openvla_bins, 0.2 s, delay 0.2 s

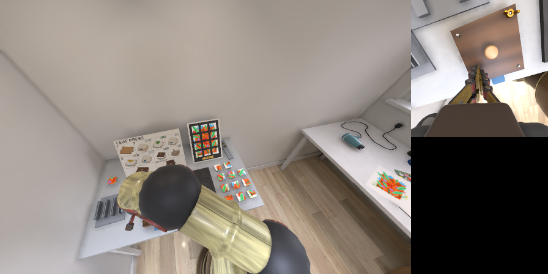R -319 436 755, -3 69 73, 100 5 -1, 0. Base. Camera 924, 1 -68 -73

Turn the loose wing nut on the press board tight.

114 139 117 128 128 128 0 128 128 128
